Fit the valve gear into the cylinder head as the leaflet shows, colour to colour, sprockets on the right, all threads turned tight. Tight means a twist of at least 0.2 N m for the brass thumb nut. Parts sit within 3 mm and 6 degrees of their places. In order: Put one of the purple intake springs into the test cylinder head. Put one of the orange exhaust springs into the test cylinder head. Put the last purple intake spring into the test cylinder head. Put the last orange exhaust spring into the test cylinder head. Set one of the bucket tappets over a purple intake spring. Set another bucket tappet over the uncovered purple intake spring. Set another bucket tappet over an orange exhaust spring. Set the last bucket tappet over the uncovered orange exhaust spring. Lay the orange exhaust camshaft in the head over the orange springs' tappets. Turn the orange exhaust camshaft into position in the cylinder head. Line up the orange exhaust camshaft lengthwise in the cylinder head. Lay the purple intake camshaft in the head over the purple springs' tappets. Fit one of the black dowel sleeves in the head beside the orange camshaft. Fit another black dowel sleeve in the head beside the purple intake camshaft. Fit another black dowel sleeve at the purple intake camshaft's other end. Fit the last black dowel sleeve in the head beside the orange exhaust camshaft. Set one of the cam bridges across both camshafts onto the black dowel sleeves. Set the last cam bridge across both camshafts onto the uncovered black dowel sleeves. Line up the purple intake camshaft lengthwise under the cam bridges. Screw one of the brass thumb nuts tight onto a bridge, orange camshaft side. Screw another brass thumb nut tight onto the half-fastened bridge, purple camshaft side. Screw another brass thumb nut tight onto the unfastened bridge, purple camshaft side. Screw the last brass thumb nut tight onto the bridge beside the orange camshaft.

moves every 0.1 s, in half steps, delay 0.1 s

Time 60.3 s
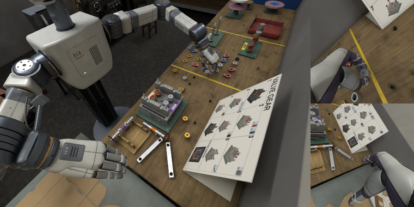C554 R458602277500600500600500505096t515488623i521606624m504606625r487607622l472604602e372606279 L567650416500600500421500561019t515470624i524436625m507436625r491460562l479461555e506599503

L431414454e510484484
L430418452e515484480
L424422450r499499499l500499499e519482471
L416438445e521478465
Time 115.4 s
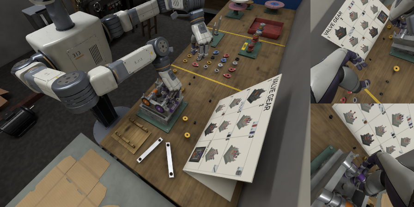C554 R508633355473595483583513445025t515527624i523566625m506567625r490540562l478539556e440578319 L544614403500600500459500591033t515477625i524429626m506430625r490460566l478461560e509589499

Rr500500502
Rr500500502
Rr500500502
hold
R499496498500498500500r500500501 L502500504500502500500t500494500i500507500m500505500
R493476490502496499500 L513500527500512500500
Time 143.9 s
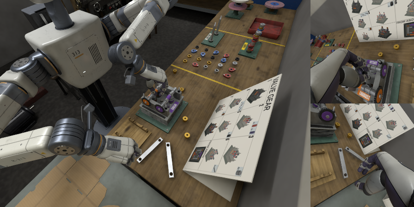C554 R468631291500600500600500505024t515528624i523566625m506567625r490540566l479539560e363593279 L493620352501600499401501487005t515463625i524443626m507443625r490459561l479460555e505554421

L440514518
L469514509
hold
hold
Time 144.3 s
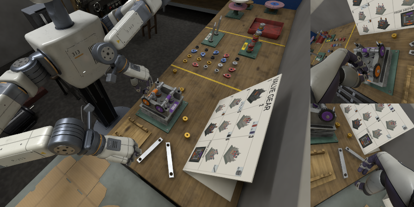C554 R468631291500600499600500505024t515528624i523566625m506567625r490540566l479539560e363593279 L480622357501600499401500486005t515463625i524443626m507443625r490459561l479460555e501551417

L500500500
hold
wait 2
L500512500
L500524500
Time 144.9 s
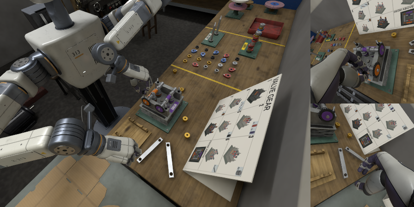C554 R468631291500600499600500505024t515528624i523566625m506567625r490540566l479539560e363593279 L479622357500600500401500486005t515463625i524443626m507443625r490459561l479460555e501551417

L499532498
L500530500
L500520500
hold
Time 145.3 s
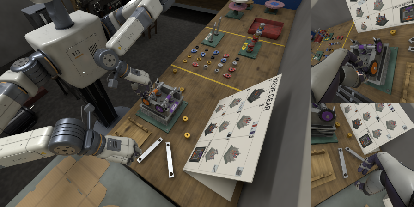C554 R468631291500600499600500505024t515528624i523566625m506567625r490540566l479539560e363593279 L479628357500600500401500486005t515463625i524443626m507443625r490459561l479460555e502554415

hold
hold
Rt500498500i500502500m500502500 Lt500498499i500501499m500501499
Lt499500500i500501500m500501500
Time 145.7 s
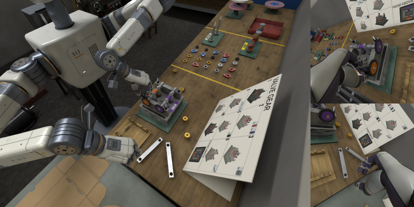C554 R468631291500600499600500505024t515528624i523566625m506567625r490540566l479539560e363593279 L479629357500600500401500486005t515463625i524443626m507443625r490459561l479460555e502554415

Lt500502500i500498500m500498500
Rt500499500 Lt500504500i500496500m500496500
Lm500496500
Lm500498500r500500501l500500501
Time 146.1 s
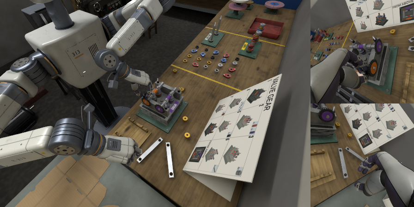C554 R468631291500600499600500505027t515526624i523568625m506569625r490540566l479539560e363593279 L479629357500600500401500486009t515465625i524441626m507441625r490459561l479460555e502554415

Lr500500502l500500502
Lm500501500l500501503
Lr500500502
Lr500500502l500501502
R516500501
R544500503 Lr500500502
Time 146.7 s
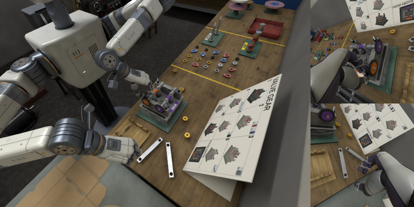C554 R468631291500600499600500505028t515526624i523568625m506569625r490540566l479539560e363593279 L479629357500600500401500486013t515467625i524439626m507439625r490459563l478461558e502554415

R577500507 L504488505500502500500i500501500l501500501
R601502511 L512464512500506500500
R610514511 L527446527500512500500
R603536510500500500500 L545442547500520500500
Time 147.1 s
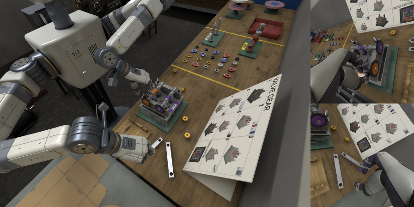C554 R479631292499600500600501505028t515526624i523568625m506569625r490540566l479539560e377593279 L480627357500600500401500487013t515467625i524439626m507440625r490459565l479461559e502553418

R588562508e582520518 L560456564500526500500
R577580507e570528521 L572478574500526500500e538504633
R560584504e553534518 L574504579500526500500
R537574502e536534514 L573520578500526500500
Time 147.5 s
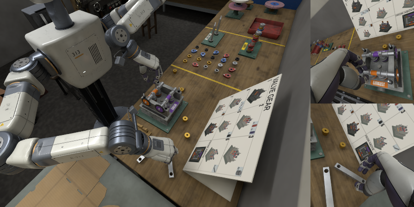C554 R501642294499600500600501505028t515526624i523568625m506569625r490540566l479539560e396597283 L492617369500600499400500504012t515467625i524440626m507440625r490459566l479461560e509551440

R516552501e517524507 L569536573500526500500
R504524500 L565552569502526499500
L555558558502524499500
L542550544500520500500
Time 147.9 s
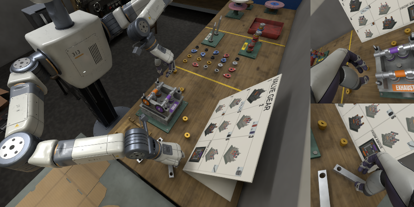C554 R506653295499600500600501505028t515526624i523568625m506569625r490540566l479539560e401602285 L506624385500600500403500523012t515467625i524440626m507440625r490459566l479461560e515562466

L527534529500512500500
hold
L503502501
L499500498499500498500
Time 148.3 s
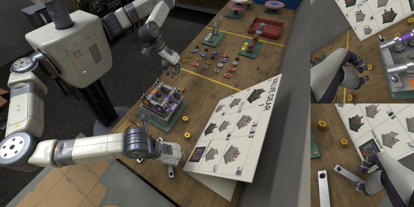C554 R506653295499600500600501505028t515526624i523568625m506569625r490540566l479539560e400602285 L512631391499600500405499533012t515467625i524440626m507440625r490459566l479461560e515570478

hold
hold
R501516502
R501534502
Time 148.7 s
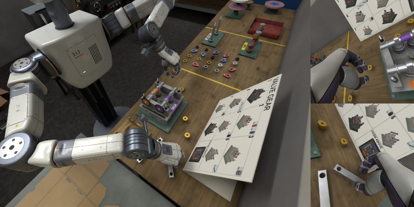C554 R506653295499600500600501505028t515526624i523568625m506569625r490540566l479539560e400602285 L512631391500600500406500533012t515467625i524440626m507440625r490459566l479461560e515570478

R501542502
R502534499
R500522500
R500508500
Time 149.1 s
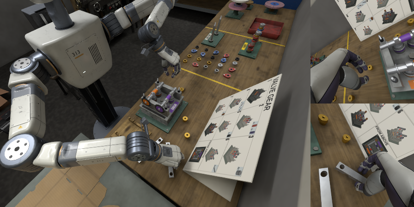C554 R506660295499600500600501505028t515526624i523568625m506569625r490540566l479539560e401605285 L512631391500600500405500533012t515467625i524440626m507440625r490459566l479461560e515570478

hold
Rt500505500i500495500m500495500
hold
Rt500505500i500495500m500495500
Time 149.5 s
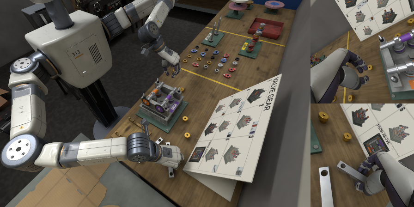C554 R506661295499600500600501505023t515528624i524566625m506566625r490540566l479539560e401606285 L512631391500600500405500533012t515467625i524440626m507440625r490459566l479461560e515570478

Rt500504500i500495500m500495500
Rt500504500i500495500m500495500
Rt500499500i500497500m500495500
Rt500504499i500498499m500498499
Rt501510497i499497498m500497498r500500498l500500498
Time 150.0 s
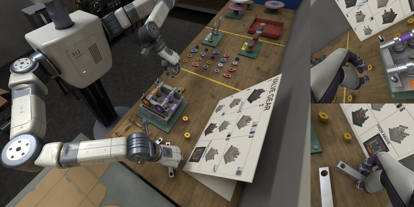C554 R506661295499600500600501505015t515531625i524561626m506561626r490540566l479539560e401606285 L512631391500600500405500533012t515467625i524440626m507440625r490459566l479461560e515570478

Rt501516495i499495498m499496497r500500497
Rt501516495i499494498m499494497l501500497
R498496501500498500500t501514496i499493498r500500497
R497474508500494500500r500500497l501501497
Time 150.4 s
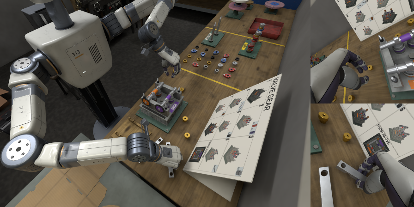C554 R506661295499600500600501505013t515532624i524561625m506561625r490540564l479539558e401606285 L512631391500600500405500533012t515467625i524440626m507440625r490459566l479461560e515570478

R495446518500486500500r500500497
R493418532500476500500r500500497l500500498e498466496
R490404543500468500500r500501497l500500498e501460497
R488398548500464500500e502460499
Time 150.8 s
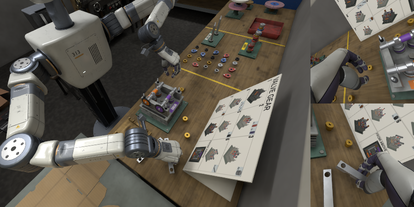C554 R505654297499600500599501512013t515532624i524561625m506561625r490540560l479540555e400602285 L512631391500600500405500533012t515467625i524440626m507440625r490459566l479461560e515570478

R488400548500462500500r500501498l500501498e509462500
R486406554500462500500e513464505
R486414558501462502500e512468507
R483428570501462502500r499501499l500501499
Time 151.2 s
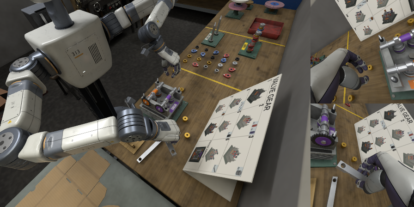C554 R503632308500600499592501540013t515532624i524561625m506561625r491541557l479541552e401594285 L512631391500600500405500533012t515467625i524440626m507440625r490459566l479461560e515570478

R480448581501462502500
R477468594502462499500
R473486600502464499500r500502499
R472498607501462502500e520500510
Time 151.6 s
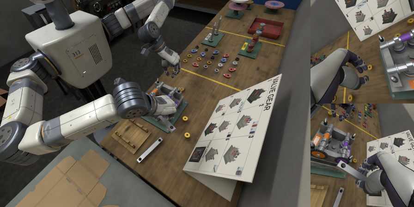C554 R499620325500600499578501563013t515532624i524561625m506561625r490542556l478542551e405591287 L512631391500600500405500533012t515467625i524440626m507440625r490459566l479461560e515570478

R475502604501464502500
R479508584500472500500
R484514559500482500500
R492510529500490500500
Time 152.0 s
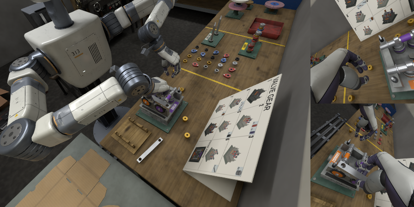C554 R493620345500600499560501580013t515532624i524561625m506561625r490543556l478542551e410591289 L512631391500600500405500533012t515467625i524440626m507440625r490459566l479461560e515569478

hold
hold
hold
R501500497504500500500
